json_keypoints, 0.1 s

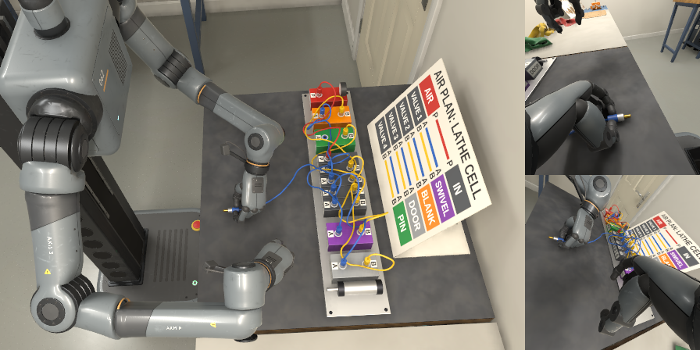R 438 -345 121, 0 1 -100, 57 82 1, 39, tips 17 8 115, 27 84 117, 6 44 75, -13 40 66. L 350 -125 2, -47 -1 -88, -22 97 11, 0, tips 16 -33 107, 25 -56 109, 6 -44 68, -13 -40 60. Base. Camera 453 -737 1137, -2 54 -84, 100 -3 -5
{"right": {"points": [438.0, -346.1, 241.0, 421.3, -369.8, 120.9, 455.3, -321.1, 121.2], "thumb": [16.7, 8.2, 115.3], "index": [27.2, 84.0, 117.0], "middle": [5.6, 44.0, 75.1], "ring": [-13.1, 40.1, 66.4]}, "left": {"points": [406.3, -124.1, 107.8, 347.4, -115.3, 3.1, 352.0, -135.1, 0.9], "thumb": [16.0, -32.7, 107.3], "index": [24.7, -55.8, 109.5], "middle": [5.6, -43.6, 68.0], "ring": [-13.2, -40.2, 59.8]}, "base": [0.0, 0.0, 0.000]}

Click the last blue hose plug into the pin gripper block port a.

{"right": {"points": [438.0, -346.0, 241.1, 421.1, -370.0, 120.9, 455.5, -320.8, 121.2], "thumb": [16.7, 8.1, 115.3], "index": [27.2, 84.4, 117.1], "middle": [5.6, 44.1, 75.0], "ring": [-13.3, 40.2, 66.1]}, "left": {"points": [406.8, -122.4, 122.5, 349.4, -113.7, 16.9, 353.9, -133.0, 14.8], "thumb": [18.9, -42.9, 102.3], "index": [23.7, -44.9, 102.4], "middle": [5.6, -43.5, 65.5], "ring": [-13.2, -40.7, 58.1]}}
